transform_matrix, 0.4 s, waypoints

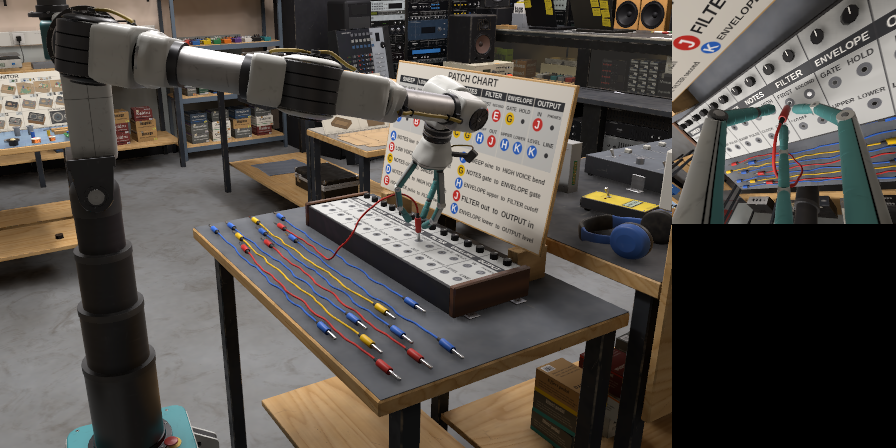R 671 -203 113, -2 28 -96, -80 -58 -15, 31, tips 0 -22 200, 19 11 199, -19 11 199. Base. Camera -19 -1448 607, 34 88 -34, 93 -37 -2
matrix: 0.598 -0.801 -0.021 0.671 -0.766 -0.579 0.281 -0.203 -0.237 -0.152 -0.960 0.113; gripper: 0.031; thumb: 0.000 -0.022 0.200; index: 0.019 0.011 0.199; middle: -0.019 0.011 0.199
base: 0.000 0.000 0.000

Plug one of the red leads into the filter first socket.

matrix: 0.599 -0.801 -0.010 0.669 -0.800 -0.599 0.029 -0.201 -0.029 -0.009 -1.000 0.128; gripper: 0.023; thumb: 0.000 -0.017 0.199; index: 0.015 0.009 0.198; middle: -0.015 0.009 0.198
base: 0.001 0.000 -0.001
